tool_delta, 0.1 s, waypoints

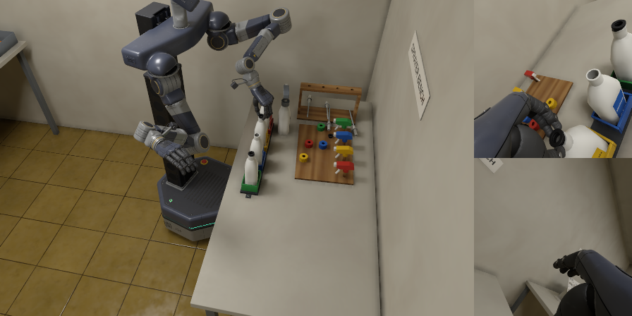R -201 1022 971, 54 65 -54, 46 -76 -46, 96, tips 15 -12 123, 21 106 124, 4 106 125, -13 107 122, -28 104 102. L 84 1132 1404, 0 100 -1, -73 1 68, 18, tips 14 -29 124, 23 -63 125, 6 -61 125, -10 -43 56, -22 -42 51. Base. Camera 1331, -2 71 71, 100 3 0

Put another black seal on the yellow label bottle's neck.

R500500500r500500500 L500500501500500499504t500503500i500497500m500497500r500500500l501501500 B500501500
